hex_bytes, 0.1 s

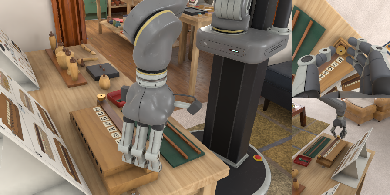R 12 396 472, 0 100 0, -40 0 -92, 31, tips 0 -28 176, 30 26 178, 0 26 178, -30 26 178. Camera 476, 1 48 88, 100 -1 0

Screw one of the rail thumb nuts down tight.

7FE7F57FA80180256FCB2800800800800800800800800800800800800
